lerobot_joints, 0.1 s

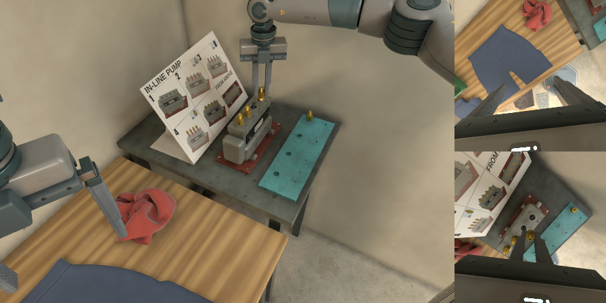R joints 99 13 -102 51 -77 88 -113, 782 -129 208, -1 0 -100, -50 -86 0, 21. L joints -2 122 17 118 125 -87 33, 411 438 393, 0 0 -100, 0 -100 0, 128. Torso joints 743. Base. Camera 150 325 752, 62 -31 -72, -50 -87 -5
{"right_j1.pos": 98.8, "right_j2.pos": 13.2, "right_j3.pos": -102.2, "right_j4.pos": 51.1, "right_j5.pos": -76.8, "right_j6.pos": 87.7, "right_j7.pos": -113.0, "right_grip.pos": 17, "left_j1.pos": -1.7, "left_j2.pos": 122.3, "left_j3.pos": 17.4, "left_j4.pos": 118.3, "left_j5.pos": 125.2, "left_j6.pos": -86.7, "left_j7.pos": 32.9, "left_grip.pos": 100, "t1.pos": 742.8, "forward.pos": 0.0, "left.pos": 0.0, "turn_left.pos": 0.0}

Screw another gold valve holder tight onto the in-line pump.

{"right_j1.pos": 97.9, "right_j2.pos": 9.5, "right_j3.pos": -102.1, "right_j4.pos": 45.7, "right_j5.pos": -77.2, "right_j6.pos": 87.6, "right_j7.pos": -114.6, "right_grip.pos": 0, "left_j1.pos": -1.7, "left_j2.pos": 122.4, "left_j3.pos": 17.5, "left_j4.pos": 118.4, "left_j5.pos": 125.3, "left_j6.pos": -86.7, "left_j7.pos": 33.0, "left_grip.pos": 100, "t1.pos": 742.8, "forward.pos": 0.0, "left.pos": 0.0, "turn_left.pos": 0.0}
